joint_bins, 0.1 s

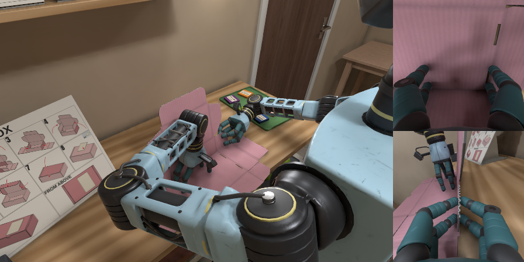R joints 41 36 -47 53 130 -84 -4, 507 -153 36, -9 96 -26, 98 4 -19, 0, tips 19 -6 127, 19 8 129, -19 7 128, -19 -8 129. L joints 69 23 -86 92 70 -86 -16, 451 46 15, 0 0 -100, -8 100 0, 106, tips 18 62 131, 19 -61 131, -19 -61 131, -19 61 131. Torso joints 753. Base. Camera 7 426 659, 59 -52 -61, -66 -75 1

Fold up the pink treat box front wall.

131 135 124 142 116 134 136 10 128 126 129 128 130 128 128 130 128 128 126 128 128 128 128 128 128 128 128 241 128 128 128 128 128 128 128 128 128 128 128 128 128 128 128 128
